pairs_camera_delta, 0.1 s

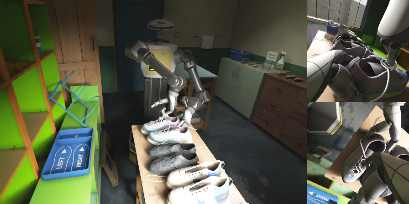R 20 63 1093, -87 49 5, 47 79 40, 60, tips 10 0 134, 16 105 135, 7 47 80, -11 43 71. L 130 160 1151, -80 58 17, -11 -41 90, 66, tips 12 -7 134, 28 -89 135, 9 -90 135, -10 -93 131. Base. Camera 869, 5 -90 -43

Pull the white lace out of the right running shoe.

R: position x=+2 y=-5 z=-4 rotation rx=-1.3 ry=-2.9 rz=+7.4 grip=-2 thumb thumb_x=+0 thumb_y=+1 thumb_z=+0 index index_x=+0 index_y=-4 index_z=+1 middle middle_x=+0 middle_y=+0 middle_z=+0 ring ring_x=+0 ring_y=-1 ring_z=+0 | L: position x=+7 y=+18 z=+10 rotation rx=+1.2 ry=+0.4 rz=-0.6 grip=-15 thumb thumb_x=+5 thumb_y=-50 thumb_z=-12 index index_x=-5 index_y=+30 index_z=-6 middle middle_x=-3 middle_y=+19 middle_z=-3 ring ring_x=-1 ring_y=+6 ring_z=+0
